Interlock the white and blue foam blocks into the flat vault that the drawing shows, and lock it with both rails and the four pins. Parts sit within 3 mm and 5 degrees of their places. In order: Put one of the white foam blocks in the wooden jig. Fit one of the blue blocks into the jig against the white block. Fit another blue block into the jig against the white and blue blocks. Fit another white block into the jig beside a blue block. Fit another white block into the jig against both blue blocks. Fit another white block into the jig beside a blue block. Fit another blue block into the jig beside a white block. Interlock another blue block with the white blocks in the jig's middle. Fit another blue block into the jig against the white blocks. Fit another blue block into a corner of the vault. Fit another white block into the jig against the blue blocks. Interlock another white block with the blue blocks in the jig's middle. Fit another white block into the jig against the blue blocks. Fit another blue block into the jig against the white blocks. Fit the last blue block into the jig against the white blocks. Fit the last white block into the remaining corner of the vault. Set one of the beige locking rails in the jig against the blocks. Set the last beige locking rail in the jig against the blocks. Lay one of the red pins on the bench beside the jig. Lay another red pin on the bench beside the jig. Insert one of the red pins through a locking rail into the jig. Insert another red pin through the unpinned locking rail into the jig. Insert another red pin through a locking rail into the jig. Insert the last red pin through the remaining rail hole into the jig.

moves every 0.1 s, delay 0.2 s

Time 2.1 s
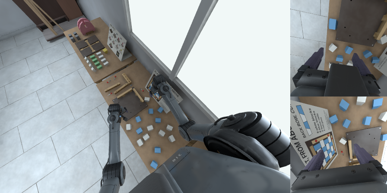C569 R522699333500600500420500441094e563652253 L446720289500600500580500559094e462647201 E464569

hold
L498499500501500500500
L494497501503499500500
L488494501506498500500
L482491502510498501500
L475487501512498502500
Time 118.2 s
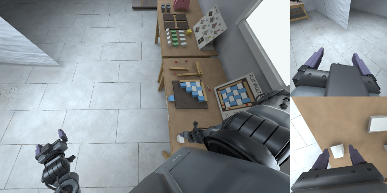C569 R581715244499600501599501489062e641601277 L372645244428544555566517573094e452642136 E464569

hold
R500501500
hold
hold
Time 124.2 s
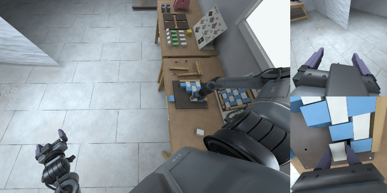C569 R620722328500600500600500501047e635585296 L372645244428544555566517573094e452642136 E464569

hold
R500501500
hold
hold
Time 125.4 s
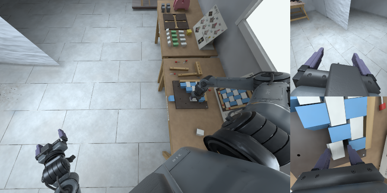C569 R621721329524597500597476501055e633592296 L372645244428544555566517573094e452642136 E464569

R508499499
R502493499
R499486497499498500508
R498487487499493501500
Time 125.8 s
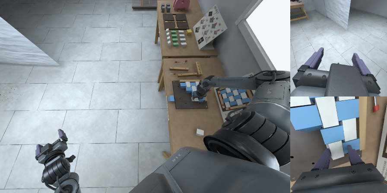C569 R625720329526597501597474501055e633590296 L372645244428544555566517573094e452642136 E464569

R498492474498487502500
R498497458497480503500
R497499447496473505500
R497499439496470506500
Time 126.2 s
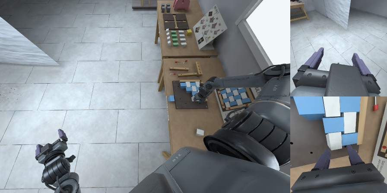C569 R625715321524597502596476516059e635582298 L372645244428544555566517573094e452642136 E464569

R496499436496469506500
R496499435496468506500
R496500436496468506500
R497499436495468506500
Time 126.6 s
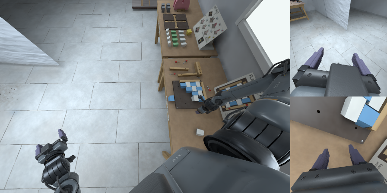C569 R623715298515599504583485554063e635573299 L372645244428544555566517573094e452642136 E464569

R496500436495468506500
R496502441496471505500
R497504449497477504500
R498508466499486503500
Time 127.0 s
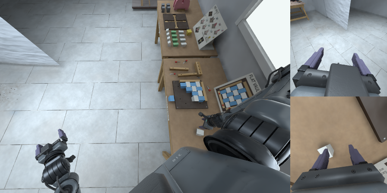C569 R622715266504600502544497590063e637575295 L372645244428544555566517573094e452642136 E464569

R499511482499493502500
R500509492
hold
R500501500
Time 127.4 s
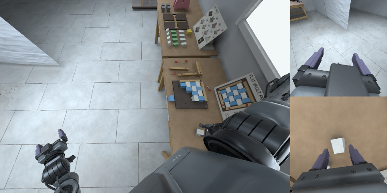C569 R621718253500600500526500597063e641583289 L372645244428544555566517573094e452642136 E464569

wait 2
R500500500
R500501500
R500505500
R499510500
R499515500501500500500
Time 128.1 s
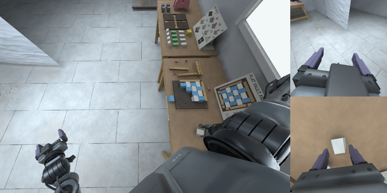C569 R621719252500600500526500596063e641584288 L372645244428544555566517573094e452642136 E464569

R500518500
R500516499
R500510500500500500460
R500506501500500500460
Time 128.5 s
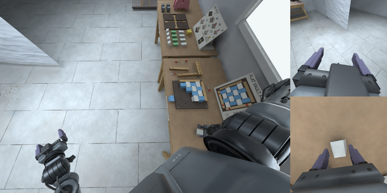C569 R621725252500600500526500596063e641589285 L372645244428544555566517573094e452642136 E464569

R500503501500500500460
R500502500500500500460
R500501500500500500460
R500501500500500500490
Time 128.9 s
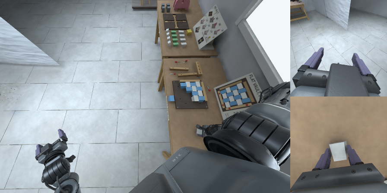C569 R621728252500600500526500596048e641591283 L372645244428544555566517573094e452642136 E464569

R500501500500500500490
R500500500500500500490
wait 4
R500492500
R500482500
R500471502499501500500
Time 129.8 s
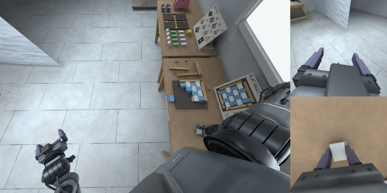C569 R621728252500600500526500596047e641591283 L372645244428544555566517573094e452642136 E464569

R499464506499503500500
R498470517500507500500
R495481530500512500500
R492492544500519500500
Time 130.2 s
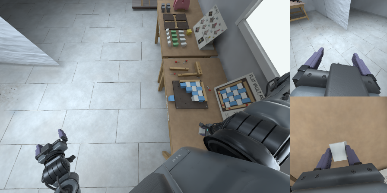C569 R620715254500600500530500595047e640582290 L372645244428544555566517573094e452642136 E464569

R491498556500524500500
R491500561500525500500
R490500562500526500500
R491500563500526500500
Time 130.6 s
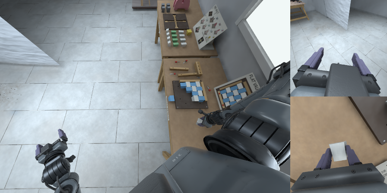C569 R618712272500600500553500585047e636572298 L372645244428544555566517573094e452642136 E464569

R491500563500526500500
R490500562500526500500
R490500562500526499500
R490500562500527499500
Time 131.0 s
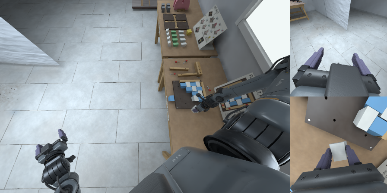C569 R614712300500600500582500558047e634569300 L372645244428544555566517573094e452642136 E464569

R490500560500526500500
R492500553500522500500
R494500543500518500500
R496504528500512500500
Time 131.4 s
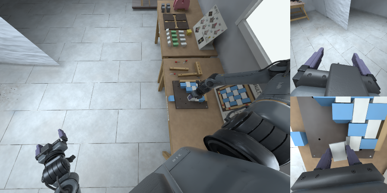C569 R609712330500600500599500517047e634577299 L372645244428544555566517573094e452642136 E464569

R498508514500506499500
R499507505
R499503501
R500501501501500500500
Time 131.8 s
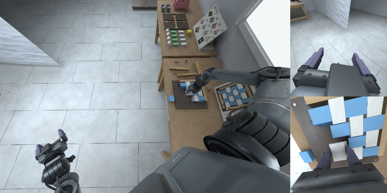C569 R607714340500600499600500501047e633588298 L372645244428544555566517573094e452642136 E464569

hold
hold
hold
R500506500
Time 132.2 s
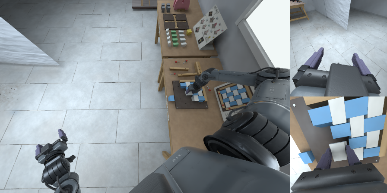C569 R607714341500600500600500501047e633589298 L372645244428544555566517573094e452642136 E464569

R500513500
R499518500
R499519501500500501500
R500515502
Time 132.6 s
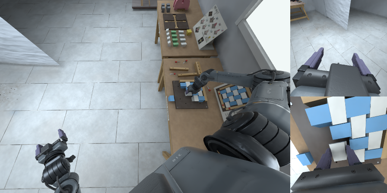C569 R607717341500600500600500501047e632592298 L372645244428544555566517573094e452642136 E464569

R500510503500500500514e496514496
R500505502500500500508
hold
hold
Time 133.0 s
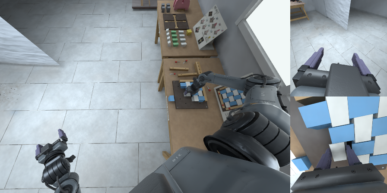C569 R607724342500600500600500501047e630599296 L372645244428544555566517573094e452642136 E464569

hold
hold
R500498500500500498500
R500495500500500490500
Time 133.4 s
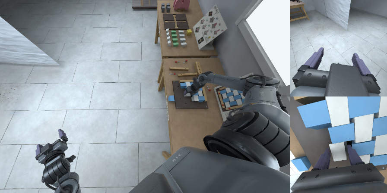C569 R607724341499600500600501501055e630600296 L372645244428544555566517573094e452642136 E464569

R500492500500500483500
R500492500500500483500
R504494500500500486500
R511497500500500492500
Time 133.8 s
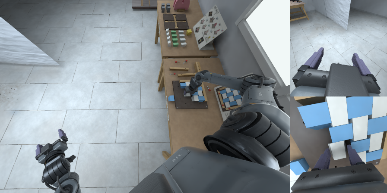C569 R607722342516599500599484501055e628601297 L372645244428544555566517573094e452642136 E464569

R515499501
R514500500
R508499500
R502492499
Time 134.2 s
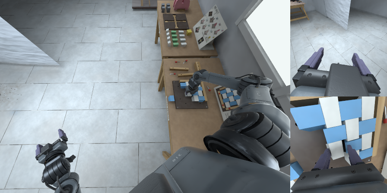C569 R612720342526597500597474501055e626602298 L372645244428544555566517573094e452642136 E464569

R500486496500500500508
R502487487500499501500
R505492475500498502500
R509496459499497503500
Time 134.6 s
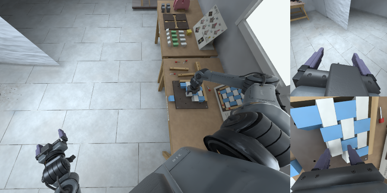C569 R613717341526597500597474501055e628599299 L372645244428544555566517573094e452642136 E464569

R512499447499496503500
R514500440499495504500
R513500437499495505500
R513499436499495505500
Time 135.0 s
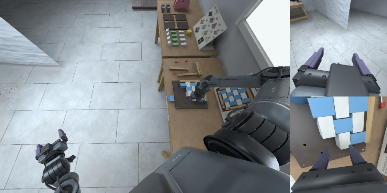C569 R616715324522597501597478506063e634585298 L372645244429544555566517573094e452642136 E464569

R514499436499495504500
R514500437500495504500
R514500437500495505500
R514500437499495505500
